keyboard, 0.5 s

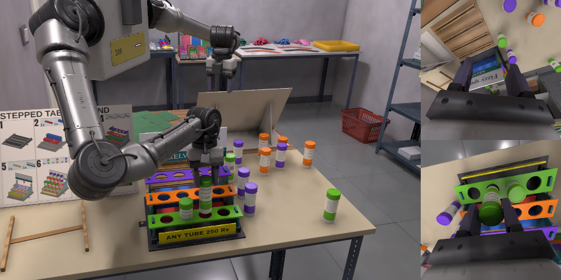R -5 515 833, 4 99 -17, -98 1 -22, 40. L 43 346 1181, 0 100 0, 92 0 -40, 60. Base. Camera 695, 1 42 91, 100 -2 0

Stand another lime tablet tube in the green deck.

R> f20 s1 x6
